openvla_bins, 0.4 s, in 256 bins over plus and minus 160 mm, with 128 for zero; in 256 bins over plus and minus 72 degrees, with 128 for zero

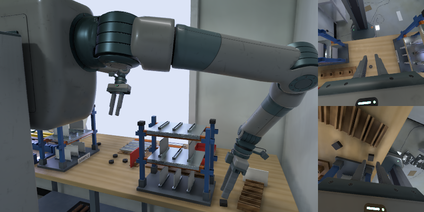R 263 343 859, -30 93 22, -20 16 -97, 40. L -247 39 1178, -15 96 -24, -94 -6 35, 30. Base. Camera 1342, 0 -99 -17

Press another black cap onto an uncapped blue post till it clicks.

128 155 134 128 129 128 79 128 128 128 128 128 128 59 128 128 128
